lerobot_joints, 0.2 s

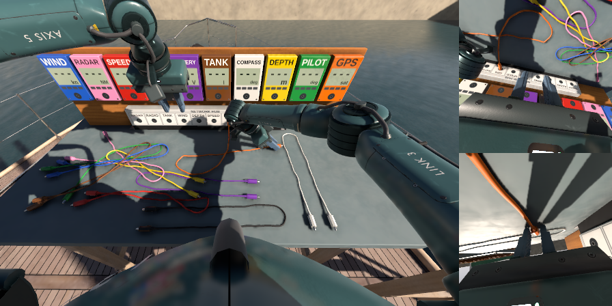R joints 84 5 -106 56 -117 107 -43, 565 -169 16, 6 -71 -70, 100 9 0, 20. L joints 113 39 -97 104 -89 84 -115, 503 145 210, 35 0 -94, 0 100 0, 31. Torso joints 361. Base. Head 0 46. Camera 110 0 440, 70 0 -72, 0 -100 0
{"right_j1.pos": 83.9, "right_j2.pos": 4.6, "right_j3.pos": -105.8, "right_j4.pos": 56.2, "right_j5.pos": -116.9, "right_j6.pos": 107.1, "right_j7.pos": -43.4, "right_grip.pos": 18, "left_j1.pos": 112.7, "left_j2.pos": 38.9, "left_j3.pos": -96.7, "left_j4.pos": 104.0, "left_j5.pos": -89.4, "left_j6.pos": 84.4, "left_j7.pos": -114.9, "left_grip.pos": 28, "t1.pos": 360.9, "forward.pos": 0.0, "left.pos": 0.0, "turn_left.pos": 0.0, "pan.pos": 0.0, "tilt.pos": 45.9}

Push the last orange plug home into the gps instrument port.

{"right_j1.pos": 83.8, "right_j2.pos": 4.7, "right_j3.pos": -105.5, "right_j4.pos": 56.4, "right_j5.pos": -116.4, "right_j6.pos": 106.9, "right_j7.pos": -43.6, "right_grip.pos": 0, "left_j1.pos": 112.7, "left_j2.pos": 38.8, "left_j3.pos": -96.7, "left_j4.pos": 103.9, "left_j5.pos": -89.4, "left_j6.pos": 84.4, "left_j7.pos": -114.9, "left_grip.pos": 28, "t1.pos": 361.0, "forward.pos": -0.1, "left.pos": 0.1, "turn_left.pos": 0.0, "pan.pos": -0.1, "tilt.pos": 45.9}
